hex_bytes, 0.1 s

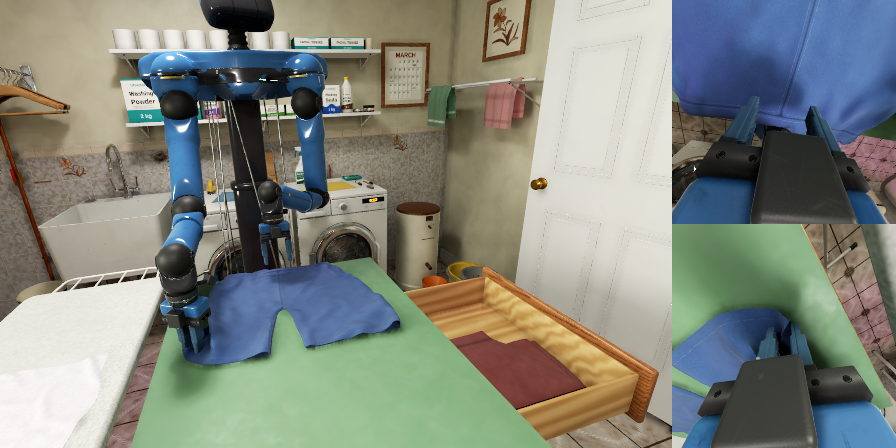R -366 523 680, 0 100 -1, -98 0 20, 21. L -214 467 1040, 5 99 -16, -95 0 -31, 68. Base. Camera 697, -1 32 95, 100 4 0

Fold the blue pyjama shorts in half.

800800800800800800DA7800800800800800800461800800800
